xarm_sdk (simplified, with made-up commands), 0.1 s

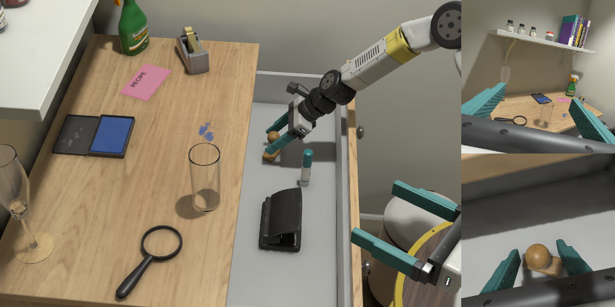R 728 -309 57, 59 22 -78, 35 -94 0, 64. L 340 263 584, 97 -24 -7, -24 -97 -5, 110. Camera 290 882 1312, 30 -63 -72, -91 -42 -1
right.set_servo_cartesian([728.4, -309.5, 57.3, 180.0, -38.8, 20.7])
right.set_gripper_position(498)
left.set_servo_cartesian([339.6, 263.1, 584.1, -145.2, -85.0, -48.8])
left.set_gripper_position(850)

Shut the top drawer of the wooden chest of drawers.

right.set_servo_cartesian([727.6, -309.2, 62.2, 179.9, -38.8, 20.8])
left.set_servo_cartesian([339.5, 262.9, 584.1, -145.0, -85.1, -49.0])
